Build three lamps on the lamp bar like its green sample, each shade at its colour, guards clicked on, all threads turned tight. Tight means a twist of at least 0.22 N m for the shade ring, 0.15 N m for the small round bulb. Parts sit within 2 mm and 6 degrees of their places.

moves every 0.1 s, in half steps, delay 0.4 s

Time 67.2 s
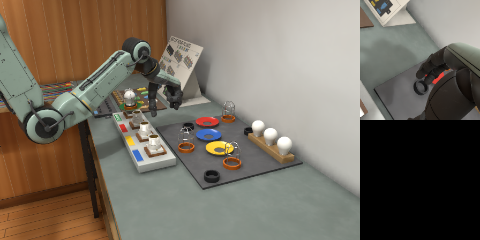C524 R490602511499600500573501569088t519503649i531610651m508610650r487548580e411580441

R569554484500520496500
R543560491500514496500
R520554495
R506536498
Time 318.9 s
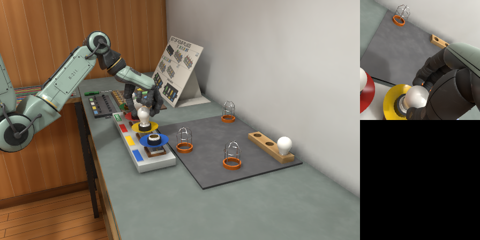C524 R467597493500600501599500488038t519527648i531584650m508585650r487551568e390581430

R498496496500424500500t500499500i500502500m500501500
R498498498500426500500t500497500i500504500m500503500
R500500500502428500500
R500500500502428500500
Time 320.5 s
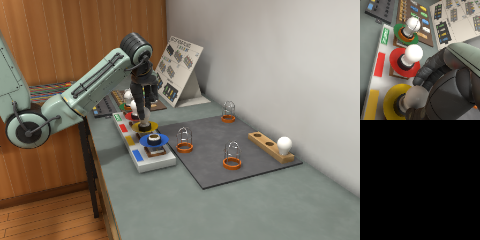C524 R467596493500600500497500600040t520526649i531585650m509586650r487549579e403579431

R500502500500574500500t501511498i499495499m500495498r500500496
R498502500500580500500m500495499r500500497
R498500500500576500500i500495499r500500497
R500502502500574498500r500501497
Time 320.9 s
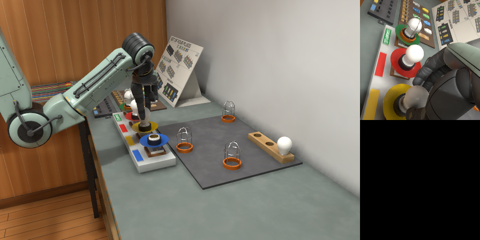C524 R467597493499600500521500598038t519528648i530584650m508585649r487549576e400580430

R500502502500572498500
R498500500500570498500i499495499r500501497
R500502502500570500500
R500502502500570500500r500501497
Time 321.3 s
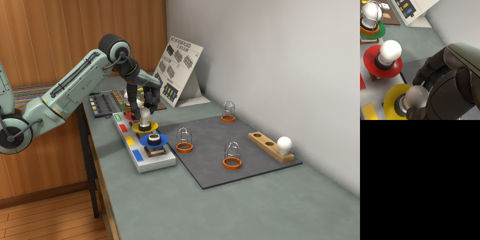C524 R467597493499600500566500575038t519528648i531584650m508585650r487549573e389582426

R500502502498570500500
R500502502498572500500t502509499i499496499
R500502502498574500500t501504500i500498500m500498500
R500502502498572500500t500499500i500501500m500501500r500499501
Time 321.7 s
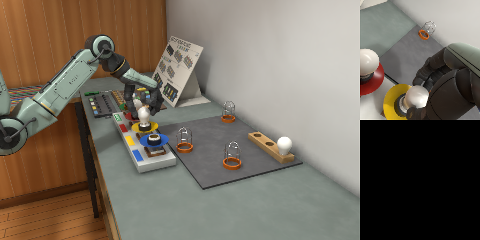C524 R467597493500600501595500531038t518528648i531584650m508585650r487550569e387582426

R500502502500546502500
R500502500500512502500t500499500i500501500m500501500
Rt500499500i500501500
R498500498498498500500t500498500i500502500m500502500
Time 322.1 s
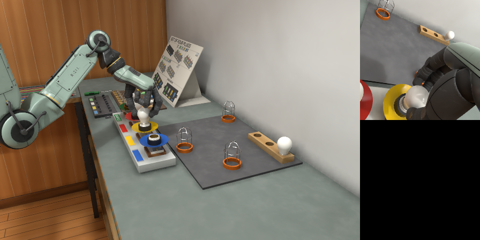C524 R467597493501600501597500477039t518527648i531585650m508586650r487550568e392581434

Rt500497500i500503500m500503500
R500500502t500498500i500502500m500502500
R500500502500498500500m500501500r500500502
R500498500500472500500t501499500i500501500r500499506
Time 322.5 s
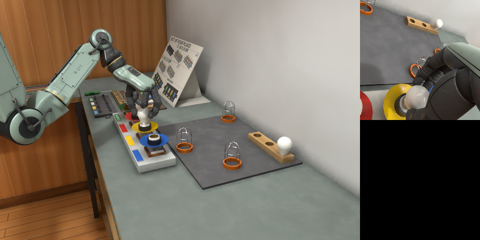C524 R467597493500600500596500472043t518525648i531587650m508588650r487550569e393581435

R500496498500440500500r500499507
R500496496502426500500r500499507
R500498498502426500500r500500505
R500498498502428498500
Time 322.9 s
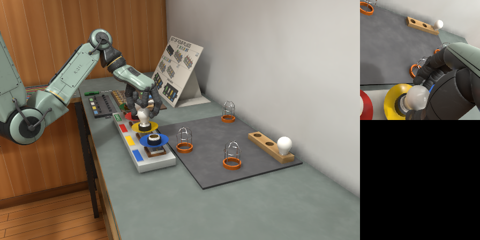C524 R467597494500600500598500481046t518524648i531588650m508589650r487549571e392581434

R500498500502430498500
R500500500502430500500
R500500498502430500500
R502498498502430500500
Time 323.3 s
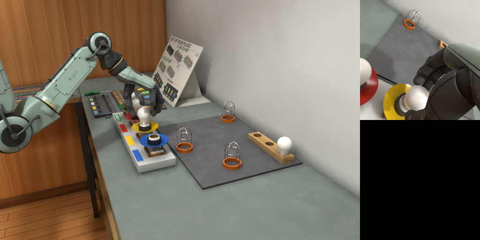C524 R467597493500600500591500542047t519523648i531589650m508589650r487549579e387582426

R502498498500428500500
R502500498500426500500
R502500500502428500500t500502500i500497500m500497500
R502500500500428500500t500505500i500495500m500495500
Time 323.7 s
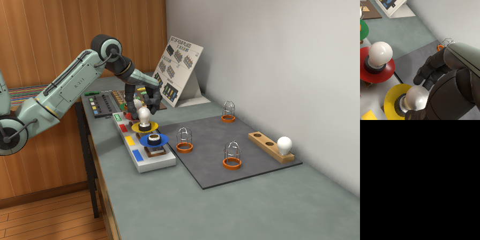C524 R466597493500600500562500578047t519523648i531589650m508589650r487549579e389582426

R502500498500434502500m500495500
R500498498500454502500t500504500i500496500m500496500
R500500500500480502500t500501500i500499500m500499499
R500502500500504502500t500505499i499498499m500497498r500500498
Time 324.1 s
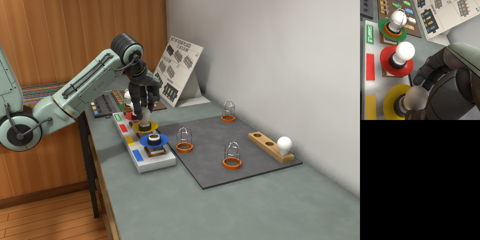C524 R467597493501600500512500599043t519525648i531587650m508587650r487549579e400580430

R498502500500530500500t501510498i499496499m500496498r500500496
R498502500500560500500t501511498m500495499
R498502500500578500500i500495499m500494499r500500497
R498502500500580500500r500500497
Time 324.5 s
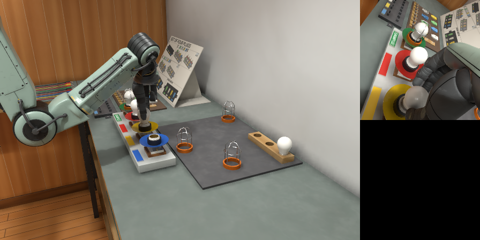C524 R467597493500600500496500600039t519527648i531584650m508585649r487549578e405579432

R498502502500574500500r500500497
R500502502500572500500r500501497
R500502500500572498500r500501497
R498502500500570498500
